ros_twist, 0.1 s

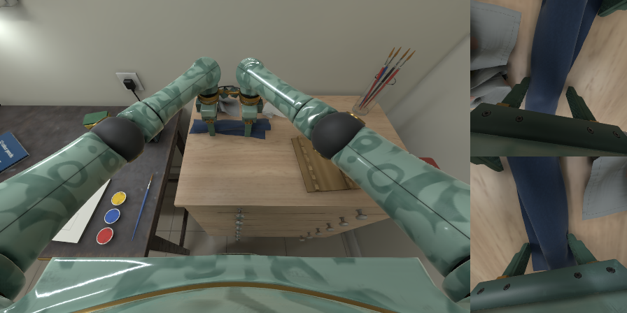R 592 -45 837, -4 0 -100, 100 0 -4, 70. L 596 84 838, -2 0 -100, -100 1 2, 70. Base. Head 0 58. Camera 143 0 1339, 53 0 -85, 0 -100 0

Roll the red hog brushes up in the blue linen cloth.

right_twist: {linear: {x: 0.003, y: 0.000, z: 0.004}, angular: {x: 0.00, y: 0.00, z: 0.00}}
right_gripper: {position: 0.070}
left_twist: {linear: {x: 0.000, y: 0.000, z: 0.000}, angular: {x: 0.00, y: 0.00, z: 0.00}}
left_gripper: {position: 0.070}
cmd_vel: {linear: {x: 0.000, y: 0.000}, angular: {z: 0.00}}
head: {pan: 0.00, tilt: 0.00}
